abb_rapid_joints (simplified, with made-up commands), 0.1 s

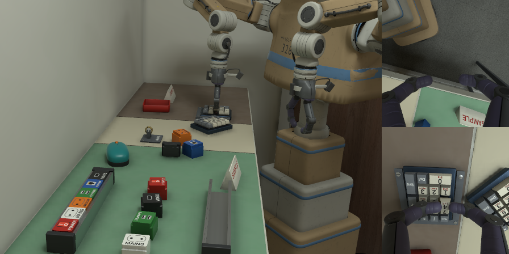R joints 109 18 -112 119 -68 7 133, 322 -158 892, 0 0 -100, 57 82 0, 10, tips 0 -14 130, 0 13 131. L joints 123 40 -119 123 -71 16 64, 338 277 947, 0 0 -100, 27 96 0, 39, tips 0 29 130, 0 -27 131. Torso joints 481. Base. Camera 1212 1174 1355, -48 -82 -32, -87 50 4
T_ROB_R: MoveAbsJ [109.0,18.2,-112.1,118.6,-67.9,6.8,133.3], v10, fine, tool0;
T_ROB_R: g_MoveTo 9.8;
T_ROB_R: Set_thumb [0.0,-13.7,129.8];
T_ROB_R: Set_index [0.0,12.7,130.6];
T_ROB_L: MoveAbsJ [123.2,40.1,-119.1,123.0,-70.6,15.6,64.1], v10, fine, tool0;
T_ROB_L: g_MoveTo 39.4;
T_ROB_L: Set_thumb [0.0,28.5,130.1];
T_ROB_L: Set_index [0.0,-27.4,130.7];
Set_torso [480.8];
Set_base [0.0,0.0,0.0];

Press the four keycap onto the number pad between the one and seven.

T_ROB_R: MoveAbsJ [107.8,18.0,-112.7,118.2,-67.5,5.5,133.0], v50, fine, tool0;
T_ROB_R: g_MoveTo 0.0;
T_ROB_R: Set_thumb [0.0,-9.2,127.4];
T_ROB_R: Set_index [0.0,4.7,126.5];
T_ROB_L: g_MoveTo 39.0;
T_ROB_L: Set_index [0.0,-27.4,130.5];
